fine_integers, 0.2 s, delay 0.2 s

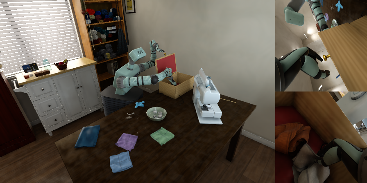R 565 133 55, -20 8 -98, 89 -40 -22, 0, tips 13 28 105, 18 40 105, 3 41 105. L 404 336 413, 93 -8 -37, 4 99 -11, 22, tips 13 -15 104, 13 -63 105, 5 -37 62. Base. Camera 852 -1369 845, -38 80 -47, 92 39 -8
56510,13272,5511,-24858,-16016,1849,11,1339,2799,10478,1805,4023,10490,333,4118,10456,40431,33604,41284,-336,19470,-1374,2228,1281,-1510,10415,1273,-6331,10507,539,-3664,6236,0,0,0

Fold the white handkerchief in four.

58080,12309,4656,-25699,-16258,1037,0,1428,4625,9788,1618,2896,9972,355,3731,10205,40434,33613,41280,-334,19466,-1372,2199,1292,-1507,10390,1263,-6316,10499,538,-3665,6188,5,9,2
